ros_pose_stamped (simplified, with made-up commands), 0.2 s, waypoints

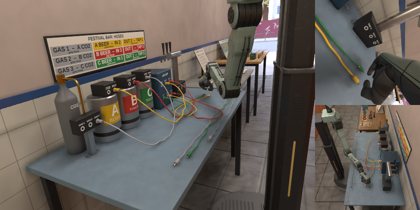R 303 -631 855, -28 -42 -87, 80 -60 4, 8, tips 22 37 128, 24 76 131, 8 52 90, -13 48 79. Base. Camera 130 1064 1309, 32 -90 -31, -95 -31 -9
pose: {position: {x: 0.3028, y: -0.6314, z: 0.8547}, orientation: {x: 0.866, y: 0.427, z: -0.224, w: 0.132}}
gripper: {position: 0.0080}
thumb: {thumb_x: 0.0223, thumb_y: 0.0371, thumb_z: 0.1284}
index: {index_x: 0.0237, index_y: 0.0759, index_z: 0.1305}
middle: {middle_x: 0.0077, middle_y: 0.0524, middle_z: 0.0895}
ring: {ring_x: -0.0134, ring_y: 0.0484, ring_z: 0.0794}
base: {forward: 0.0000, left: 0.0000, turn_left: 0.000}

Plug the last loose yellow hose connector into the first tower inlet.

pose: {position: {x: 0.3052, y: -0.6294, z: 0.8396}, orientation: {x: 0.867, y: 0.422, z: -0.217, w: 0.149}}
gripper: {position: 0.0078}
thumb: {thumb_x: 0.0224, thumb_y: 0.0372, thumb_z: 0.1284}
index: {index_x: 0.0236, index_y: 0.0758, index_z: 0.1304}
middle: {middle_x: 0.0077, middle_y: 0.0525, middle_z: 0.0897}
ring: {ring_x: -0.0134, ring_y: 0.0484, ring_z: 0.0787}
